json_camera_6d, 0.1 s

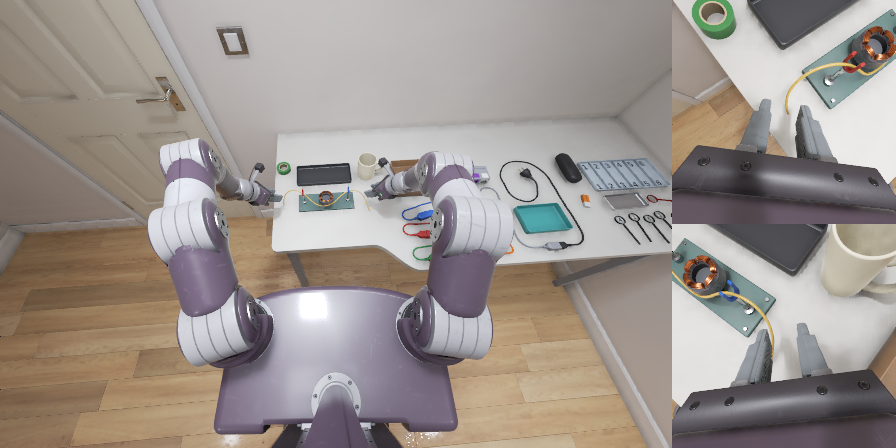R 139 -131 965, -46 3 89, 66 -66 36, 32. L -237 -111 957, 40 -1 92, 76 57 -32, 32. Camera 861, 0 -48 -88
{"right": {"position": [0.139, -0.131, 0.965], "rotation": [-0.597, -0.748, -0.288, 0.656, -0.663, 0.362], "gripper": 0.032}, "left": {"position": [-0.237, -0.111, 0.957], "rotation": [0.520, -0.822, -0.230, 0.756, 0.569, -0.324], "gripper": 0.032}}

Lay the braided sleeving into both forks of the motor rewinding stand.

{"right": {"position": [0.140, -0.136, 0.955], "rotation": [-0.597, -0.749, -0.288, 0.656, -0.663, 0.362], "gripper": 0.032}, "left": {"position": [-0.237, -0.117, 0.945], "rotation": [0.521, -0.822, -0.230, 0.756, 0.569, -0.323], "gripper": 0.032}}
